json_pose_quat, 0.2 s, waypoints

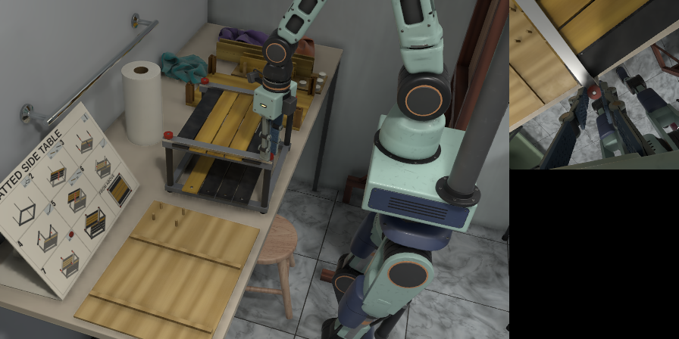R 345 -6 210, 0 0 -100, -33 -94 0, 23. Camera 135 1094 1049, 17 -76 -63, -96 -27 7
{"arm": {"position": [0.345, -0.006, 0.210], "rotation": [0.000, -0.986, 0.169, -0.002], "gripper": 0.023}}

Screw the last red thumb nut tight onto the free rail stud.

{"arm": {"position": [0.344, -0.004, 0.210], "rotation": [0.004, -0.836, 0.549, -0.002], "gripper": 0.020}}
